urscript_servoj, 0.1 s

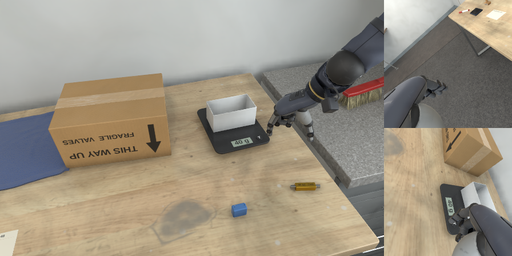R joints 35 126 -84 119 55 -20 67, 238 -600 90, -12 4 -99, 80 -59 -12, 60, tips 15 -5 124, 15 97 125, 6 44 74, -10 40 66, -21 39 60. L joints 100 8 -81 112 66 -104 99, 436 -64 281, 0 0 -100, -100 0 0, 96, tips 15 12 123, 21 -106 124, 4 -106 125, -13 -107 122, -28 -104 102. Torso joints 762. Camera 590 -93 619, -14 -75 -65, -97 23 -5
servoj([0.6114, 2.1954, -1.4644, 2.0781, 0.9613, -0.3511, 1.1613]) # right
rq_move(96) # right
set_thumb([0.015, -0.005, 0.124]) # right
set_index([0.015, 0.097, 0.125]) # right
set_middle([0.006, 0.044, 0.074]) # right
set_ring([-0.010, 0.040, 0.066]) # right
set_little([-0.021, 0.039, 0.060]) # right
servoj([1.7420, 0.1436, -1.4189, 1.9559, 1.1555, -1.8082, 1.7254]) # left
rq_move(0) # left
set_thumb([0.015, 0.012, 0.123]) # left
set_index([0.021, -0.106, 0.124]) # left
set_middle([0.004, -0.106, 0.125]) # left
set_ring([-0.013, -0.107, 0.122]) # left
set_little([-0.028, -0.104, 0.102]) # left
set_torso([0.762])

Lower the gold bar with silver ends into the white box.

servoj([0.7541, 2.2271, -1.5555, 2.2174, 0.7311, -0.4064, 1.2010]) # right
rq_move(93) # right
set_index([0.015, 0.098, 0.125]) # right
set_middle([0.006, 0.043, 0.074]) # right
set_ring([-0.010, 0.040, 0.065]) # right
